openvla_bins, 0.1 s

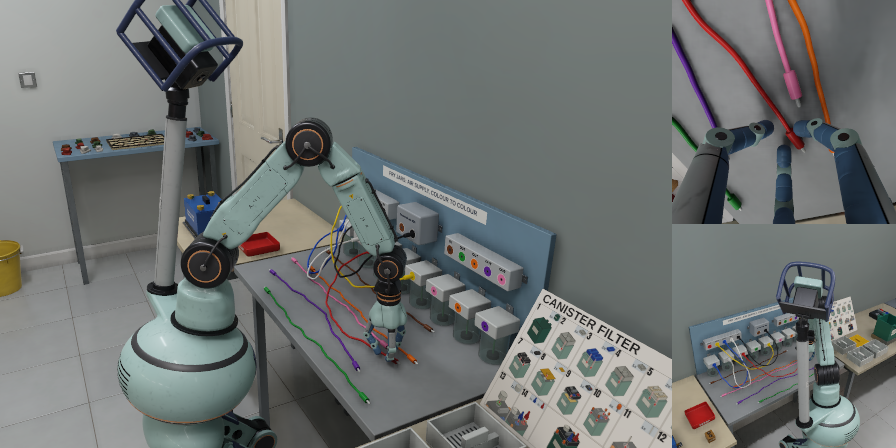R 130 327 1476, 0 93 37, 93 14 -33, 27, tips 0 -22 146, 18 11 146, -18 11 146. Base. Camera 871, 0 -93 -37

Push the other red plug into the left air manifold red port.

128 130 129 128 128 128 50 128 128 128 128 128 128 128 128 128 128 128 128
